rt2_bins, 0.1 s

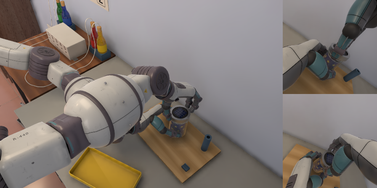R 922 -402 136, 6 -9 -99, 99 9 6, 67, tips 21 14 153, 33 101 154, 9 102 155. L 923 -411 51, 71 -56 -43, -62 -79 1, 57, tips 22 -24 153, 30 -100 155, 6 -104 154. Camera 588 -840 809, 26 62 -74, 92 -39 0

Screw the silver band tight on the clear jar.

0 129 128 128 130 127 128 143 128 128 128 128 128 128 128 128 128 128 128 128 128 128 128 164 128 128 128 128 128 128 128 128 128
